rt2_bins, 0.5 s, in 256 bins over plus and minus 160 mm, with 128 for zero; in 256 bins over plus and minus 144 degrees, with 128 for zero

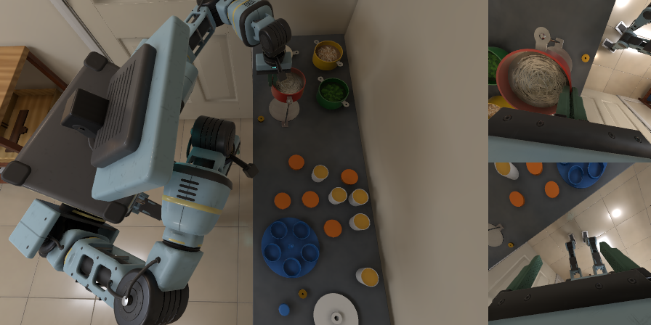R 361 57 294, 0 0 -100, 0 -100 0, 110. L 356 451 180, 0 1 -100, -92 -38 -1, 4. Base. Camera 521 -117 943, -18 30 -94, 93 37 -6

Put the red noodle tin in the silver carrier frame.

0 128 128 128 128 128 128 0 128 128 81 128 128 128 255 128 128 128
